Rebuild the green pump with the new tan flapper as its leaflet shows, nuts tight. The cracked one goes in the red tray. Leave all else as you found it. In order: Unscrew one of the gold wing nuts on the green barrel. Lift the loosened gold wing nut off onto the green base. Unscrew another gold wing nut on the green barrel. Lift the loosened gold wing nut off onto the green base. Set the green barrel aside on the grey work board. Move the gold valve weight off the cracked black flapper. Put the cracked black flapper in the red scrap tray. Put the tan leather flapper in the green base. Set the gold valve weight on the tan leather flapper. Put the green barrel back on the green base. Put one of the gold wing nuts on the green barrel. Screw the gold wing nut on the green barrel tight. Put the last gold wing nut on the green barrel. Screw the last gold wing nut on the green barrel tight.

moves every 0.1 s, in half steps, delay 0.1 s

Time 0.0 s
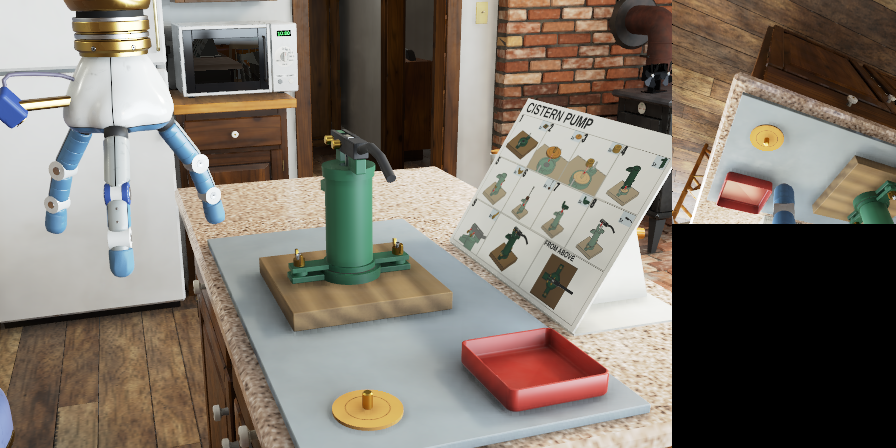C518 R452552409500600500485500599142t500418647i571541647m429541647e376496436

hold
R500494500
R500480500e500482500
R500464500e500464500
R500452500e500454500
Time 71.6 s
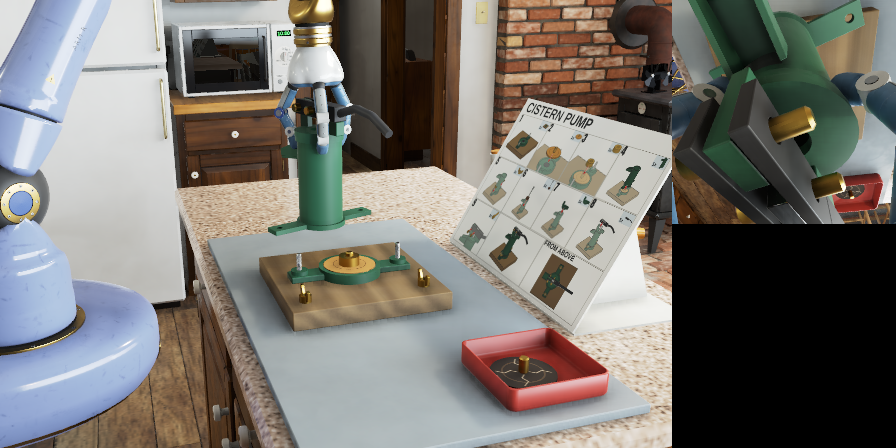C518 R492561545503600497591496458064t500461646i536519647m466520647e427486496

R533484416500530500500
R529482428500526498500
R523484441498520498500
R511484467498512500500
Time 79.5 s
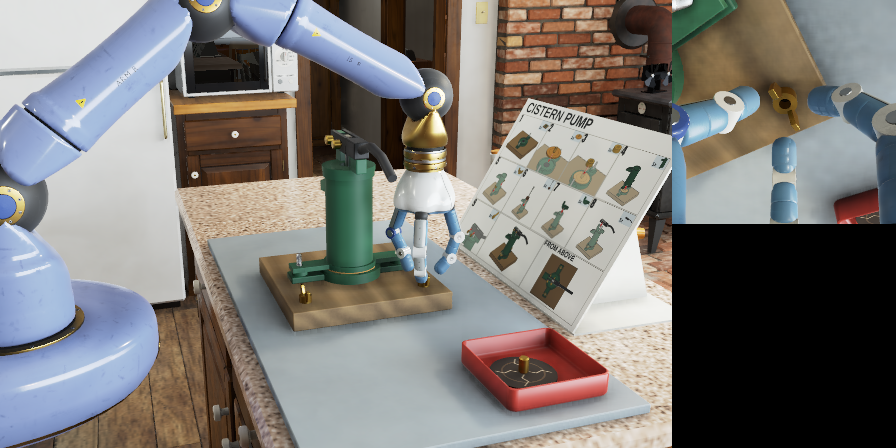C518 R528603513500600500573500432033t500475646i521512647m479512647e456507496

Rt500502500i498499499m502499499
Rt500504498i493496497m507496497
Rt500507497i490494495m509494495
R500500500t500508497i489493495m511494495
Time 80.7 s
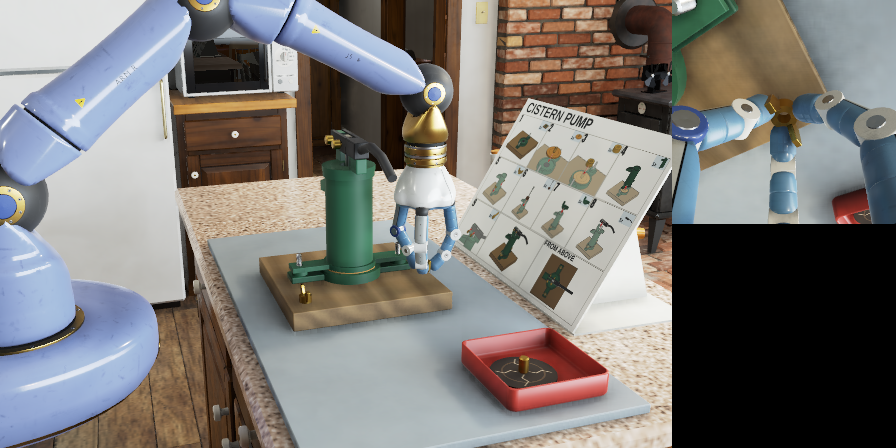C518 R528596514500600500573500432013t500485646i513508646m489506645e454504495

R482472552504496515500i492495496m505498498
R476496563503494517500t500505498i491494495m507497497
R477506559502494512500t500506497i490493494m508497496
R480506550503498509500
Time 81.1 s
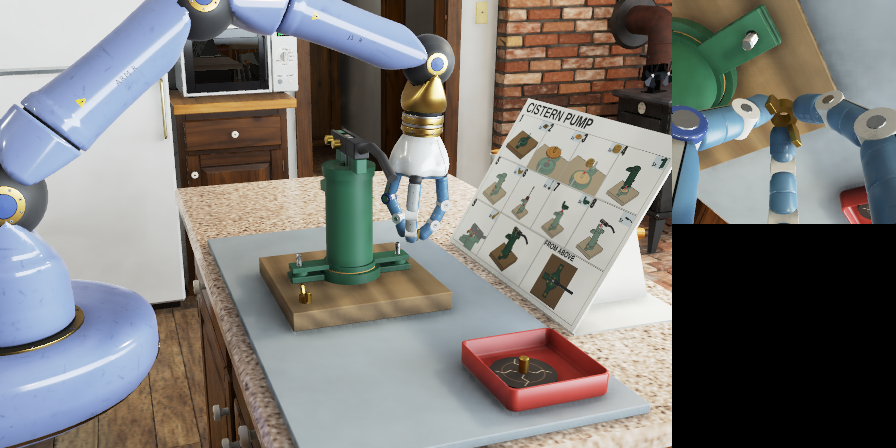C518 R525591523491600502575508434014t500485646i513508646m488506645e455507498

R483508544501500504500i490494494
R489506531
R494502513
hold
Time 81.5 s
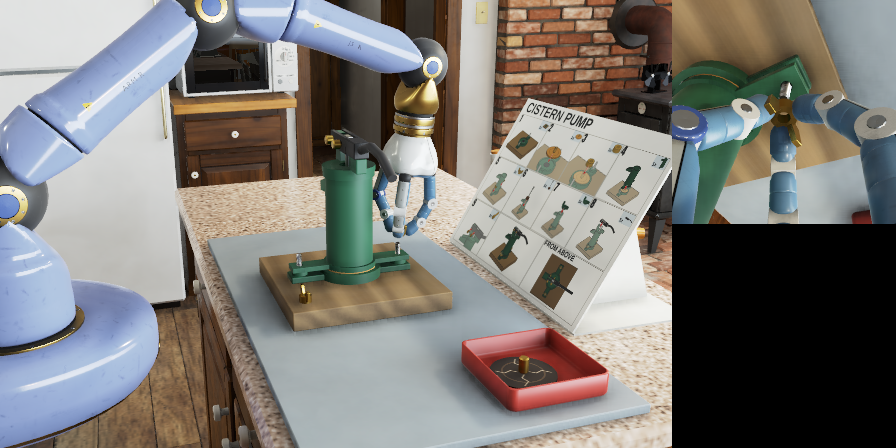C518 R521592532488599503575511435013t500485645i513508646m489506645e455509501

hold
R500500500
R500504500t500505498i492495496m506498498
R502510502t500504498i494495496m504499498
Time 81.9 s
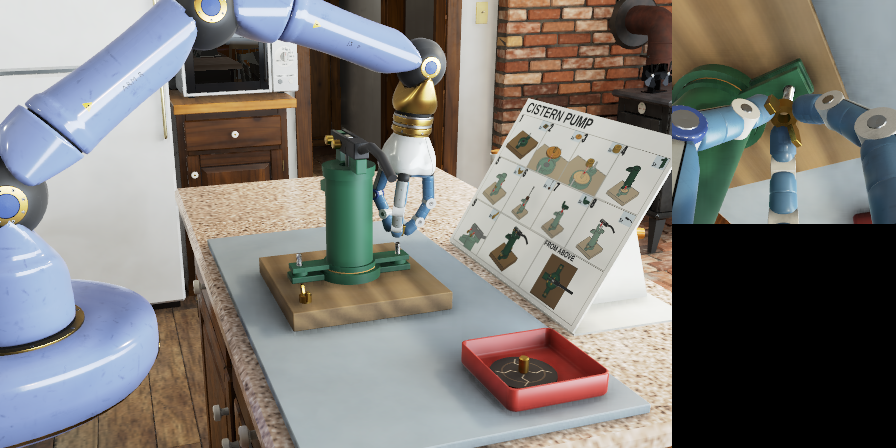C518 R521592532488599503575511435013t500485645i513508646m488506645e455509501

R504514503
R502512498i493495497
R499510494
R497508493
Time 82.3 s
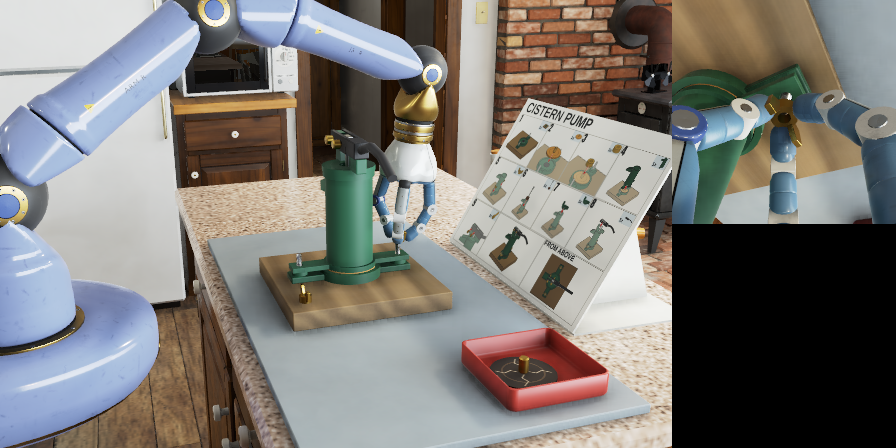C518 R521595532488599503575511435014t500484645i514508646m488506645e456510502

R497508495
R500508500
R500508502
R500510502
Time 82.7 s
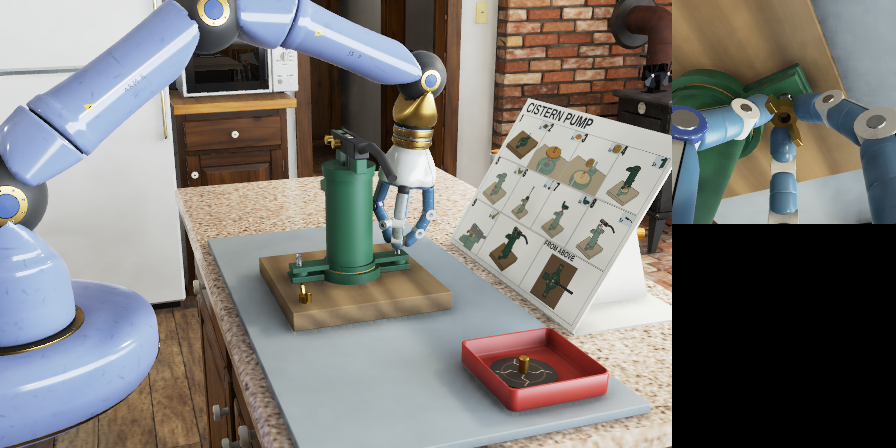C518 R521597532488599503575511435014t500484645i514508646m488506645e456510502

R500508502
hold
hold
Ri492495495m506499497
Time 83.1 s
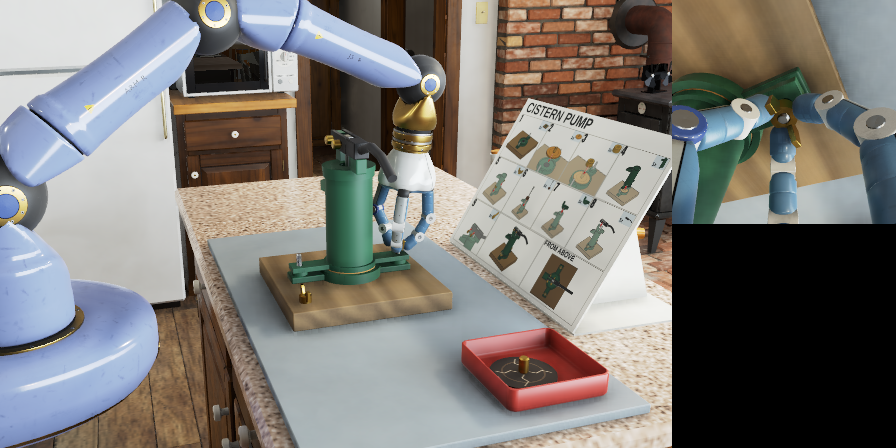C518 R521598532488599503575511435014t500485645i513508646m488506645e456511502

Rt500505498i491494495m508498497
Rt500503499i495497498m504499499
Rt500499500i500500501m500500501
Ri501500500m499501500
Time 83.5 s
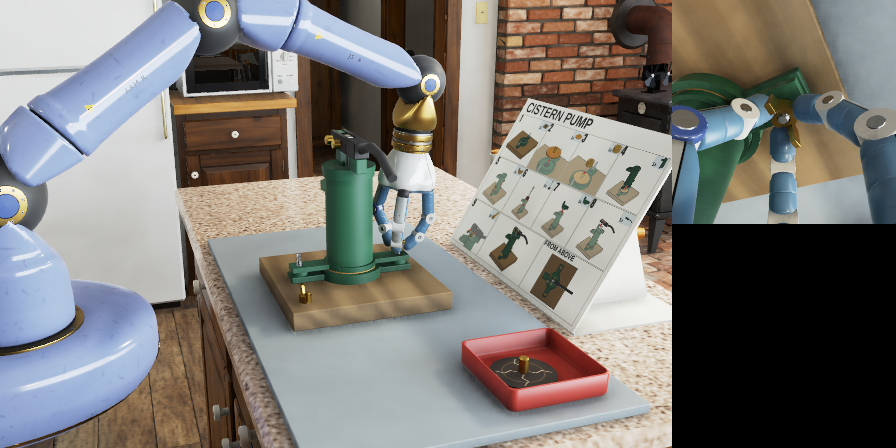C518 R521598532488599503575511435015t500484646i513508647m487506646e456511502

Rt500498500i502501500m499501500
Rt500498500m498502500
Rt500497500i503501500m498502500
Rt500490500i508504500m491506500
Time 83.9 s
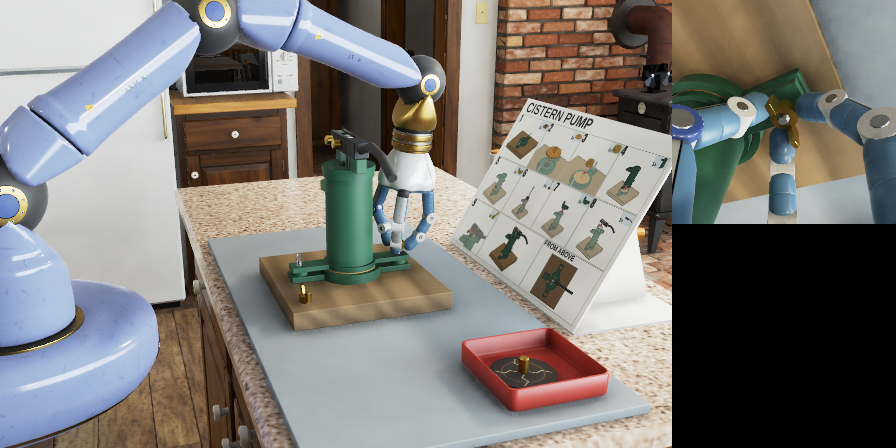C518 R521598532488599503575511435020t500481646i515509647m485507646e456511502

Rt500482500i513507500m484511500
R499500492508510503500t500482501i515509500m483511500
R495498477519530505500t500490501m489507501
R495500465527546506500
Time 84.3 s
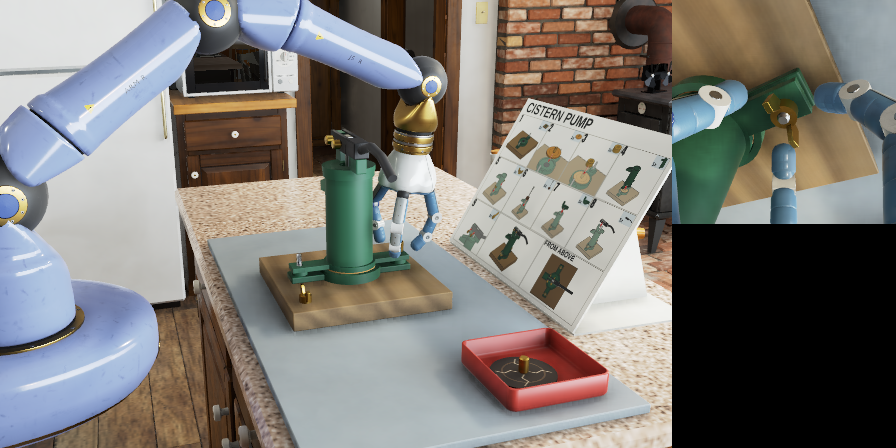C518 R521598531487599510568517429057t500462646i530517647m468518646e456509499

R493506465531552509500
R494508475525540508500
R498504488514520504500
hold
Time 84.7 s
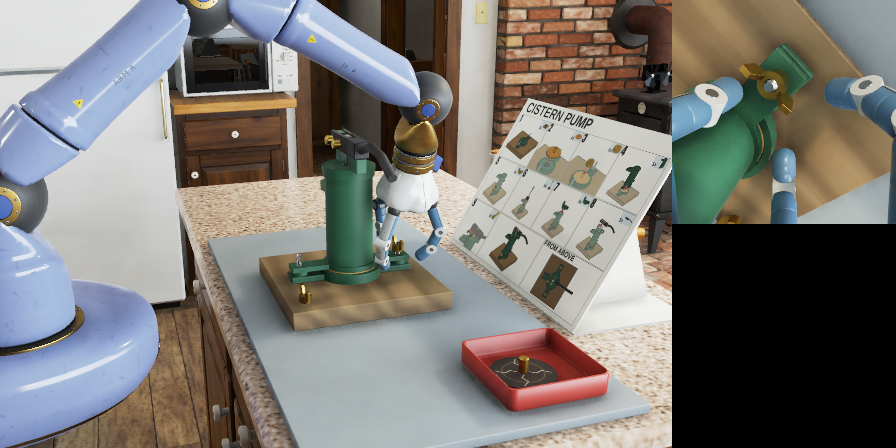C518 R520599526488595529546532417060t500462647i532519647m467519647e456504491

hold
hold
R521502509
R542502519
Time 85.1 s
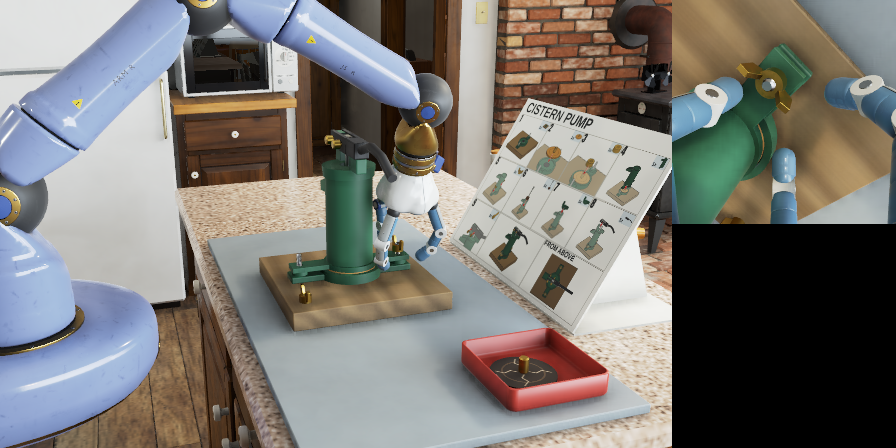C518 R520599526488595530545533417060t500462647i532519647m467519647e456504490

R552504506
R549502487
R532500466
R509500457t500504499
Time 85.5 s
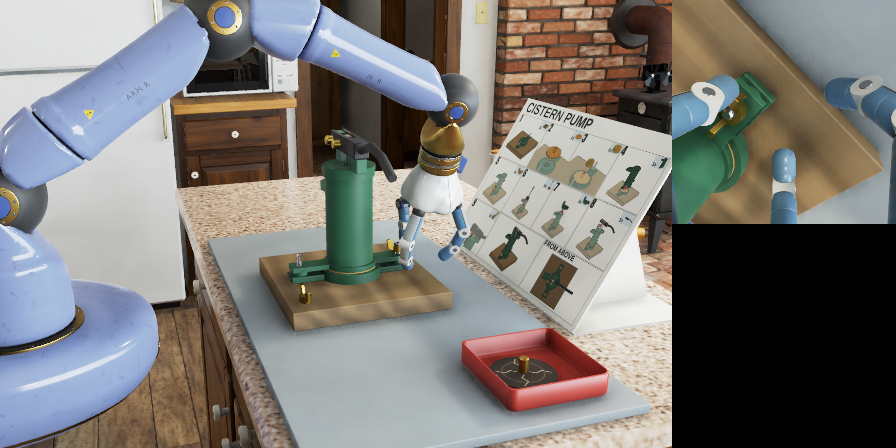C518 R530600525487594530545533417062t500459647i532519647m467519647e463513490

R480500460
R462500472t500505499
R451500492
R451500515t500502500
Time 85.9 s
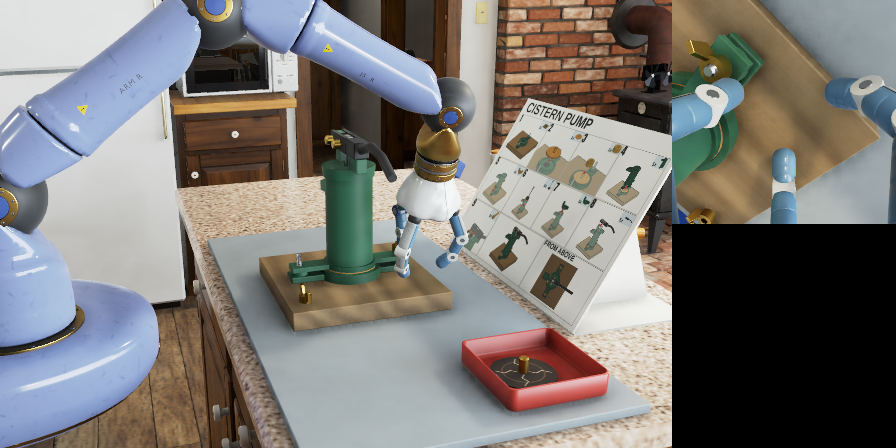C518 R524600519488594530545533417058t500465646i532519647m467519647e459506487

R469498534t500499500
R491500543
R518500539t500495501
R538500528t500494502
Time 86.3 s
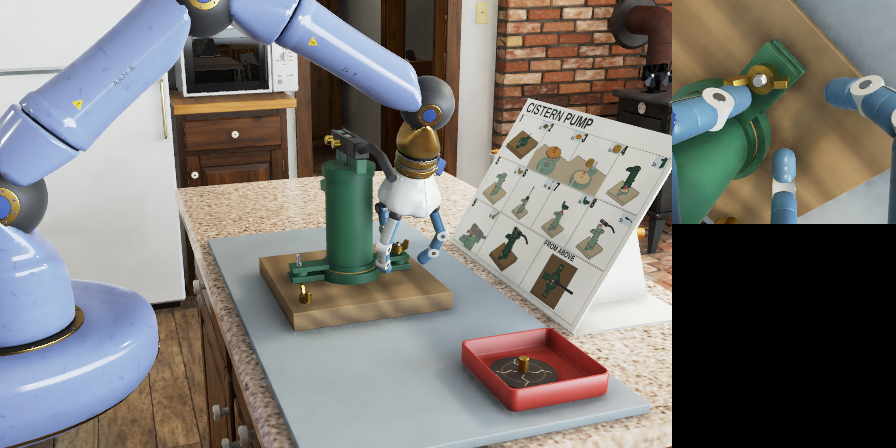C518 R521600526488595530545532417056t500467645i532519647m467519647e457504490

R550500506t500493502
R549502485
R532502466
R507500457t500502499
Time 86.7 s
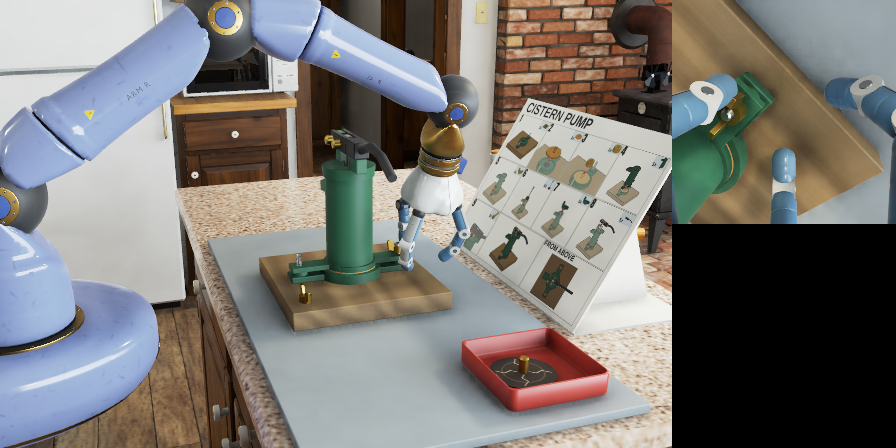C518 R530600525487594530545533417063t500457648i532519647m467519647e463513490

R482500461t500504499
R464500472t500506499
R451500492t500505499
R450500512t500504499
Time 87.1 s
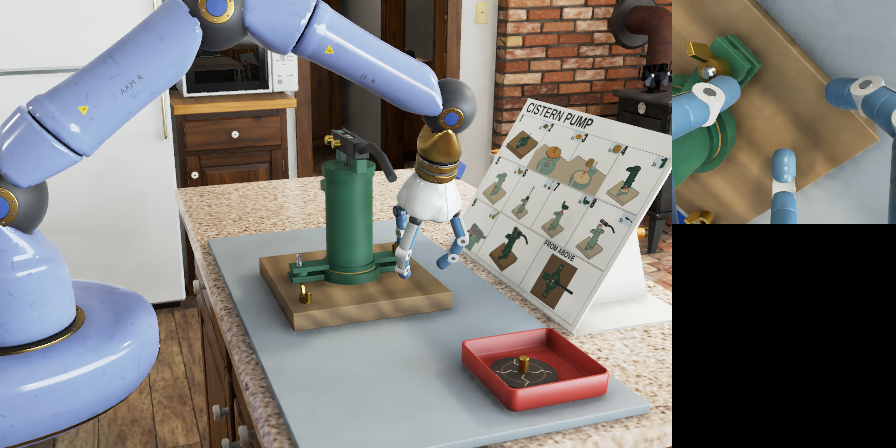C518 R526600519488594530545533417060t500462647i532519647m467519647e461508488

R467498533
R491500543t500498500
R518500539t500495501
R538500528t500494501
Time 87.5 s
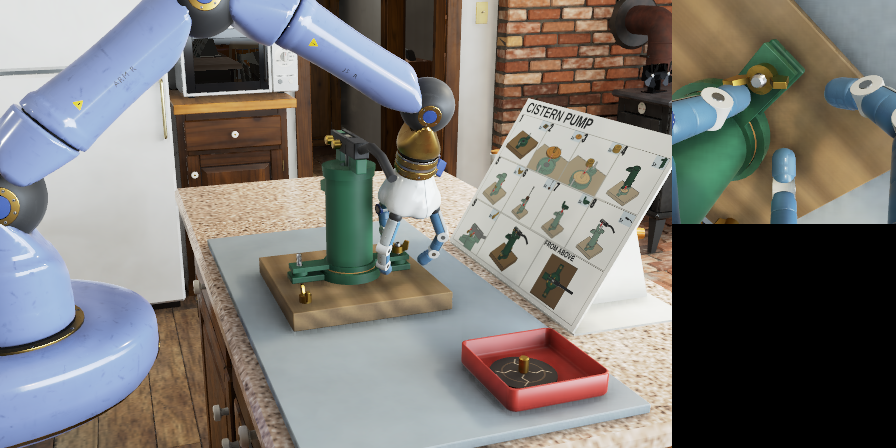C518 R521600527487595530545532417057t500466645i532519647m467519647e458506490

R548500505t500494502
R549502485
R532502466
R509500457
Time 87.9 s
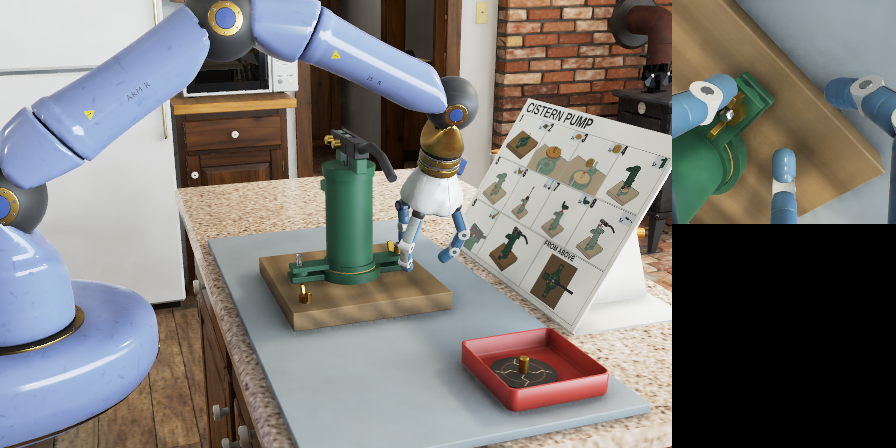C518 R530601525487594530545533417063t500457648i532519647m467519647e463513490

R482498461t500504499
R462500472t500505499
R451500492t500505499
R450500512t500504499
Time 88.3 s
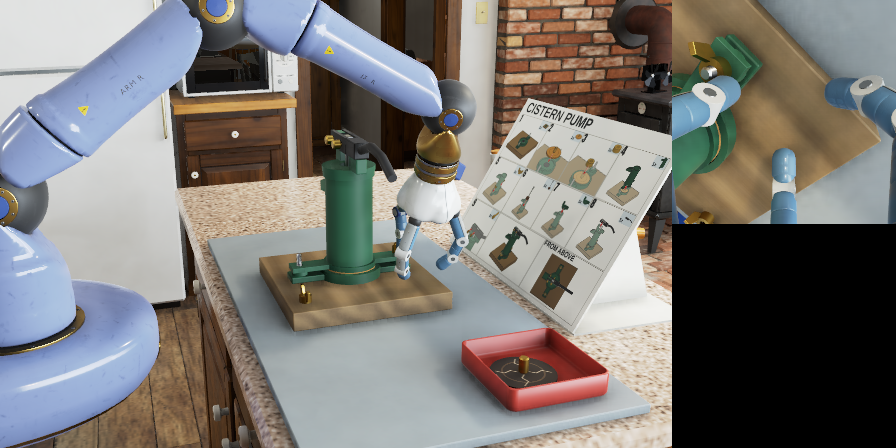C518 R524601519488594531545533417059t500464646i532519647m467519647e459506487

R469498534
R491500543t500498500
R518500539t500495501
R538500526t500494502
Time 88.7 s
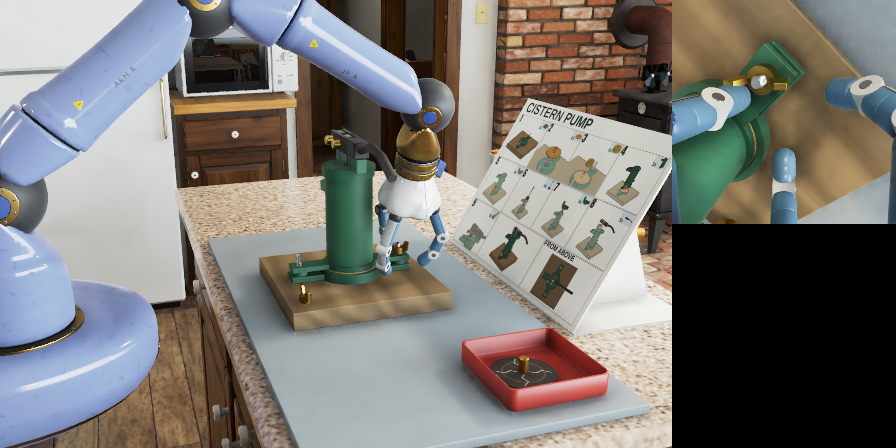C518 R521601527487595530545532417057t500466645i532519647m467519647e458506490

R548500505t500494502
R549502485
R532502466
R509500457t500502499
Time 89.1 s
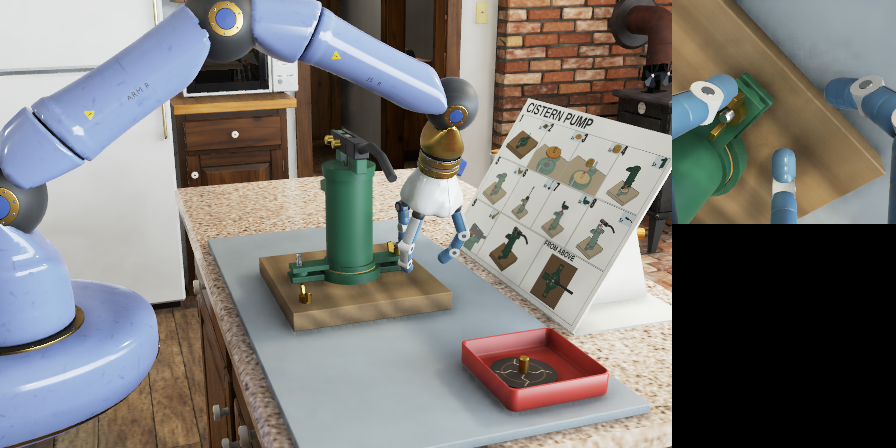C518 R530601525487594530545533417063t500458648i532519647m467519647e464513490

R482500459t500504499
R462500472t500505499
R451500492t500505499
R451498513
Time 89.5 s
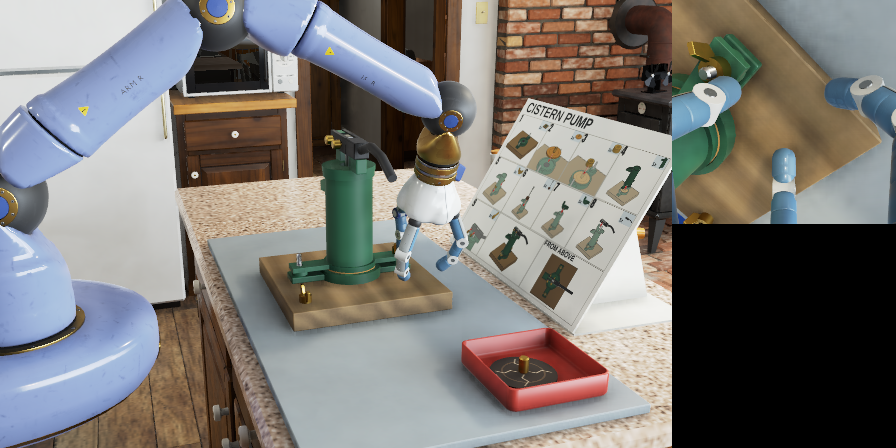C518 R524601520488594531545533417059t500464646i532519647m467519647e460506487

R471498532
R492500539
R502502529t500496501
R502500512t500495501
